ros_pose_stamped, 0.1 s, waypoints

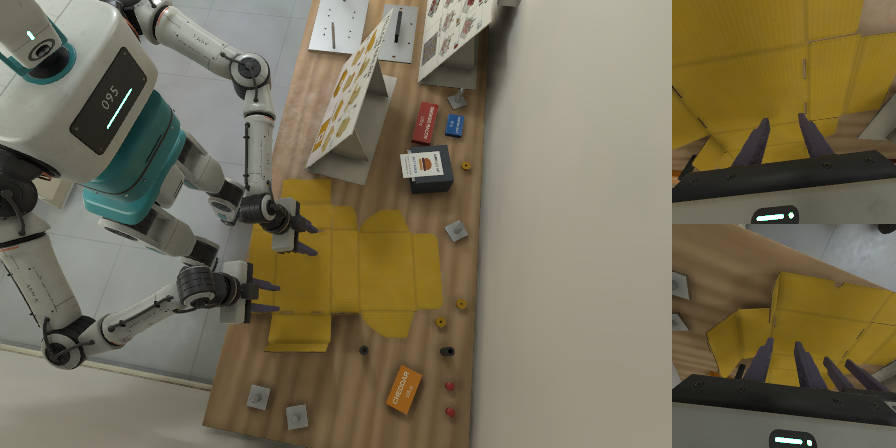R 516 -237 888, 35 16 -92, -32 95 4, 38. L 549 -55 835, 35 11 -93, -30 95 0, 54. Base. Camera 738 -308 1815, -14 31 -94, 95 31 -4
right_pose: {position: {x: 0.5159, y: -0.2368, z: 0.8877}, orientation: {x: -0.157, y: 0.968, z: 0.052, w: 0.188}}
right_gripper: {position: 0.0385}
left_pose: {position: {x: 0.5490, y: -0.0546, z: 0.8354}, orientation: {x: -0.150, y: 0.971, z: 0.028, w: 0.182}}
left_gripper: {position: 0.0536}
base: {forward: 0.0000, left: 0.0000, turn_left: 0.000}

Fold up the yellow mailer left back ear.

right_pose: {position: {x: 0.5357, y: -0.1991, z: 0.8861}, orientation: {x: -0.162, y: 0.967, z: 0.069, w: 0.182}}
right_gripper: {position: 0.0693}
left_pose: {position: {x: 0.5532, y: -0.0092, z: 0.8434}, orientation: {x: -0.150, y: 0.973, z: 0.025, w: 0.172}}
left_gripper: {position: 0.0229}
base: {forward: -0.0003, left: 0.0000, turn_left: 0.000}
